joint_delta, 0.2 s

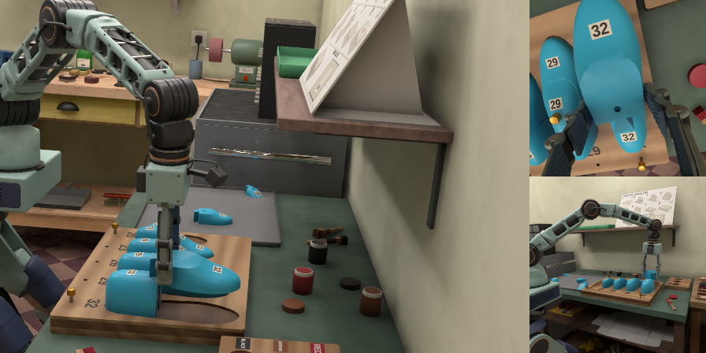R joints 49 51 0 58 4 74 -49, 460 -460 122, 2 9 -100, -1 -100 -9, 65. Torso joints 292. Base. Camera 593 -1533 573, 2 97 -26, 100 0 8

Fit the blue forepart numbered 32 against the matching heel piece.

R485467491562488440510490 B500500500
